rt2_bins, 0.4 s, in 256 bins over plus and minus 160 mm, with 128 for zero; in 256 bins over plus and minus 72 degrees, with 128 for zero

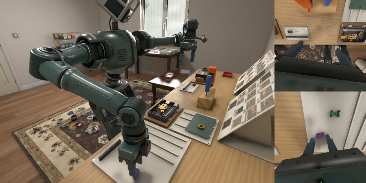R 495 -416 48, 0 0 -100, -23 97 0, 38. L 401 237 246, -1 0 -100, -22 -98 0, 110. Base. Camera 699 -649 454, -57 71 -42, 79 61 -3

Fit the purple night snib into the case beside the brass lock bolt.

0 128 128 111 128 128 127 166 128 128 128 128 128 128 0 128 128 128
